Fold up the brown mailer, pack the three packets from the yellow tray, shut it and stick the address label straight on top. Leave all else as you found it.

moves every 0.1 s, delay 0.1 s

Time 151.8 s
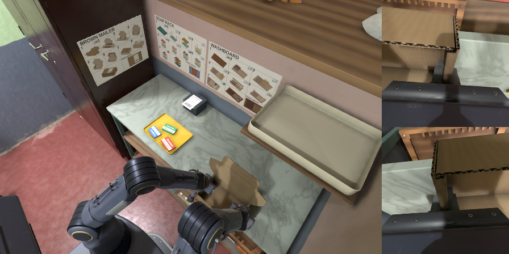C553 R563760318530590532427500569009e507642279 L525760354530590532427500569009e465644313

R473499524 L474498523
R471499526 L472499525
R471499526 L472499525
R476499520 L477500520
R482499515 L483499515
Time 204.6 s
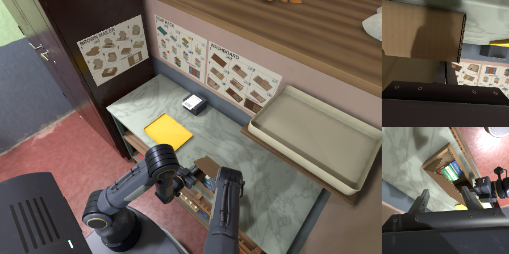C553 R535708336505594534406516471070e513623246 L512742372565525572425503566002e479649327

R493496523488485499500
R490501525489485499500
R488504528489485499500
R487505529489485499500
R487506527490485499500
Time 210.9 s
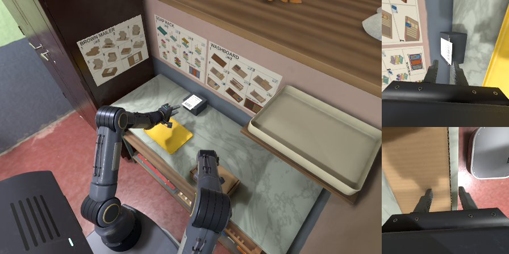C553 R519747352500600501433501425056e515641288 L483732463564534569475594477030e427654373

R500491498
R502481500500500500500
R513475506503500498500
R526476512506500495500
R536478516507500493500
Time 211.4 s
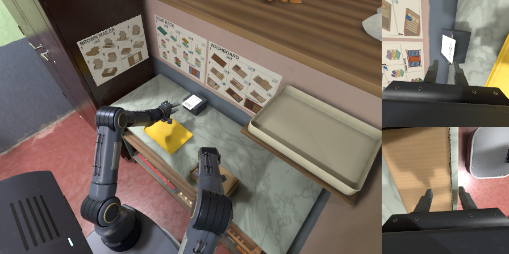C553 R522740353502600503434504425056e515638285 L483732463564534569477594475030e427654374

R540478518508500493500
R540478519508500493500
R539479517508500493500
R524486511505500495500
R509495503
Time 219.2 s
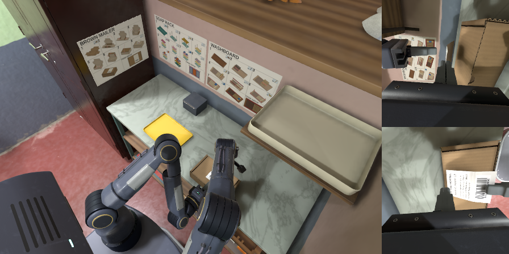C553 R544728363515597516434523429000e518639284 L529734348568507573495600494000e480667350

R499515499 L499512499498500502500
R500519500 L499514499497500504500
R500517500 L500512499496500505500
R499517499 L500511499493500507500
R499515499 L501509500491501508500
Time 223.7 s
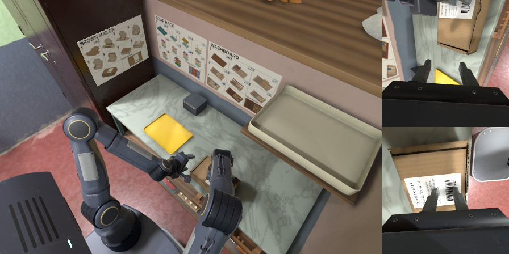C553 R532745351499600499432499427040e521642287 L501726367547572551451570448060e416632350

R504466492
R509464487 L500499499
R514463483
R516462480
R515464480
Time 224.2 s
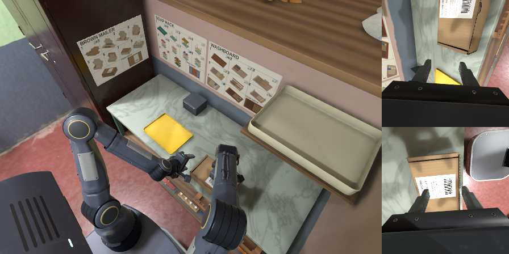C553 R537727345499600500432500427070e522634274 L501726367547572551451570448060e416632350

R509477487500500499500
R503492495
R500499499
hold
hold
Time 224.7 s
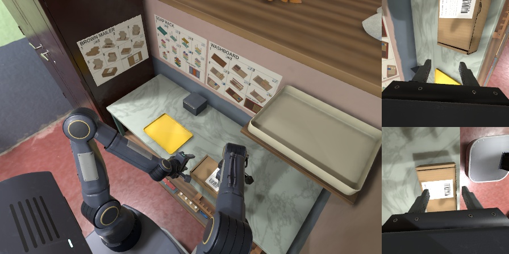C553 R540719341500600500432500427070e522632270 L501726367547572552451570448060e416632350

hold
hold
hold
hold
hold
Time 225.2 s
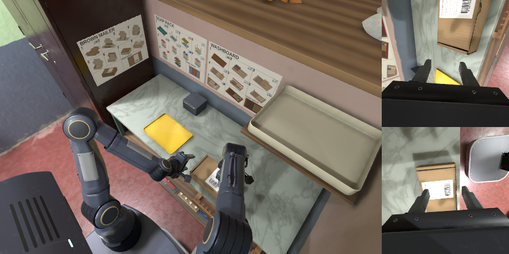C553 R540719341500600500432500427070e522632270 L501726367547572552451570448060e416632350

hold
hold
hold
hold
hold
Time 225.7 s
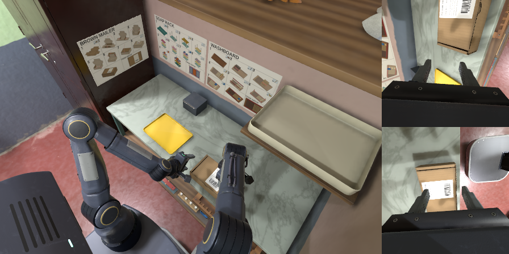C553 R540719341500600500432500427070e522632270 L501726367547572552451570448060e416632350

done
